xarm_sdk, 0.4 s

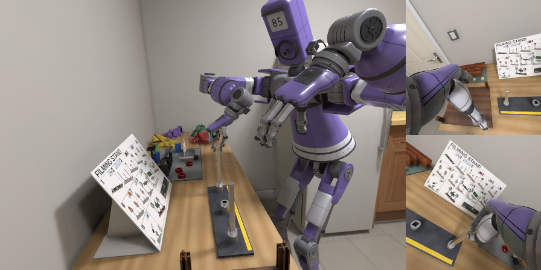R 462 -38 1003, 2 -1 -100, 92 -40 2, 2, tips 15 34 124, 16 58 126, 7 45 63, -10 43 55. L 528 373 1161, 0 -26 -97, -100 0 0, 96, tips 15 12 123, 21 -106 124, 4 -106 125, -13 -107 122. Base. Camera 871 710 1283, -41 -88 -25, -90 44 -6
right.set_servo_cartesian([461.8, -38.3, 1003.3, 178.8, 0.1, 66.5])
right.set_gripper_position(20)
right.move_thumb(15.4, 34.2, 124.2)
right.move_index(15.9, 58.1, 125.5)
right.move_middle(6.9, 45.0, 62.6)
right.move_ring(-10.0, 43.2, 55.3)
left.set_servo_cartesian([527.9, 372.8, 1161.0, -179.9, -15.1, -90.0])
left.set_gripper_position(850)
left.move_thumb(15.1, 12.0, 123.1)
left.move_index(21.1, -105.7, 124.2)
left.move_middle(4.0, -106.2, 125.3)
left.move_ring(-12.5, -106.9, 121.5)
base.move(0.0, 0.0, 0.0)

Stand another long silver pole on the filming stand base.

right.set_servo_cartesian([461.7, -38.3, 994.3, 178.8, 0.1, 66.5])
right.set_gripper_position(0)
right.move_thumb(17.1, 47.1, 120.2)
right.move_index(17.9, 45.7, 121.3)
right.move_ring(-10.0, 43.2, 55.2)
left.set_servo_cartesian([528.0, 372.9, 1160.9, -179.9, -15.1, -90.0])
base.move(0.0, 0.1, 0.0)
